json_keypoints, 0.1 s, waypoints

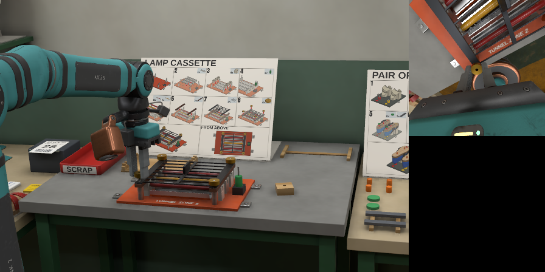R 544 96 78, 0 0 -100, -2 -100 0, 23. Camera -598 -880 598, 79 54 -28, 55 -83 -4
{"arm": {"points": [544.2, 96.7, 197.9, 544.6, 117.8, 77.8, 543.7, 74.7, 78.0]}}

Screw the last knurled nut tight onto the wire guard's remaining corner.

{"arm": {"points": [543.8, 96.5, 191.8, 544.0, 106.1, 71.8, 543.5, 86.1, 71.8]}}
